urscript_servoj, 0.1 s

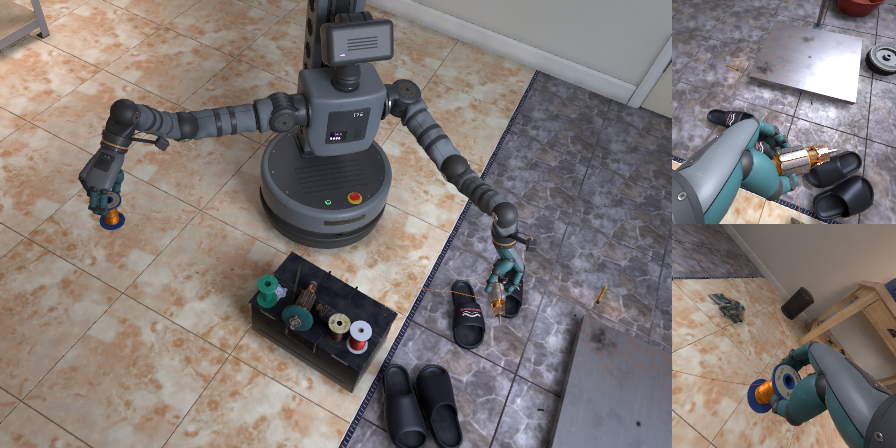R joints 3 87 52 68 56 -93 -6, 308 -657 524, 4 -15 -99, 82 -56 12, 27, tips 16 24 123, 24 70 125, 7 63 125, -10 43 55, -22 42 50. L joints 74 18 -22 45 20 -93 97, 652 261 360, 37 -47 -80, -10 -88 47, 34, tips 14 -20 125, 24 -70 126, 6 -69 126, -10 -43 56, -22 -42 51. Torso joints 86. Camera 1254 -508 1595, -57 26 -78, 29 95 11
servoj([0.0519, 1.5121, 0.9094, 1.1899, 0.9690, -1.6276, -0.1106]) # right
rq_move(183) # right
set_thumb([0.016, 0.024, 0.123]) # right
set_index([0.024, 0.070, 0.125]) # right
set_middle([0.007, 0.063, 0.125]) # right
set_ring([-0.010, 0.043, 0.055]) # right
set_little([-0.022, 0.042, 0.050]) # right
servoj([1.2903, 0.3109, -0.3869, 0.7769, 0.3446, -1.6314, 1.6927]) # left
rq_move(164) # left
set_thumb([0.014, -0.020, 0.125]) # left
set_index([0.024, -0.070, 0.126]) # left
set_middle([0.006, -0.069, 0.126]) # left
set_ring([-0.010, -0.043, 0.056]) # left
set_little([-0.022, -0.042, 0.051]) # left
set_torso([0.086])

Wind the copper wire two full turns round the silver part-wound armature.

servoj([0.0413, 1.4947, 0.8894, 1.2020, 0.9717, -1.6014, -0.0816]) # right
rq_move(222) # right
set_thumb([0.016, 0.049, 0.116]) # right
set_index([0.022, 0.055, 0.121]) # right
set_middle([0.006, 0.052, 0.120]) # right
servoj([1.3076, 0.3002, -0.4545, 0.7608, 0.2917, -1.5930, 1.6233]) # left
rq_move(204) # left
set_thumb([0.018, -0.057, 0.112]) # left
set_index([0.022, -0.051, 0.120]) # left
set_middle([0.006, -0.051, 0.119]) # left
set_ring([-0.011, -0.043, 0.056]) # left
set_little([-0.021, -0.041, 0.052]) # left
